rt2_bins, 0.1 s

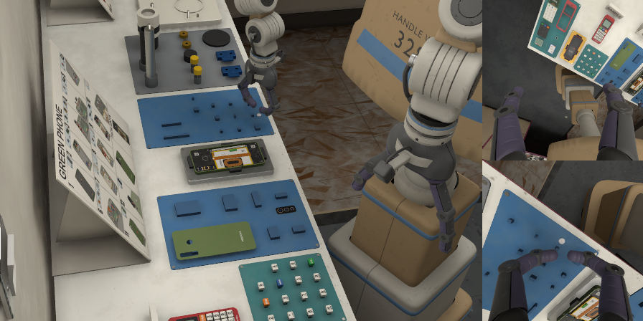R 26 -461 24, 0 0 -100, -4 100 0, 13, tips 0 -15 130, 0 14 130. L 386 136 416, 0 0 -100, 0 -100 0, 126, tips 0 75 146, 0 -74 147. Base. Camera 1002 403 1096, -53 -49 -69, -72 69 6

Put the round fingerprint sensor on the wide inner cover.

0 126 127 127 127 129 126 229 128 128 128 128 128 128 128 128 128 128 128 128 0 128 128 128 128 128 128 128 128 128
